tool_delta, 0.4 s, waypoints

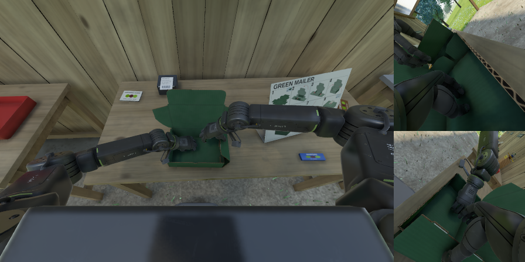R 73 531 285, 22 97 11, -97 21 11, 71, tips 13 -6 103, 18 77 105, 3 77 105, -11 77 102, -23 78 91. L -39 636 290, 6 98 20, -99 10 -14, 21, tips 13 -22 105, 18 -56 106, 4 -55 105, -11 -57 102, -23 -58 91. Base. Head 0 58. Camera 1474, 0 85 53, 100 0 0

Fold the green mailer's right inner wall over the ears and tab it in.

R491482490493499500496t501505501i500500500m500501500r500501500l500502499 L503501508501501500501t509500501i500500500m500500500r500500500l500500500 B500500500 E499500
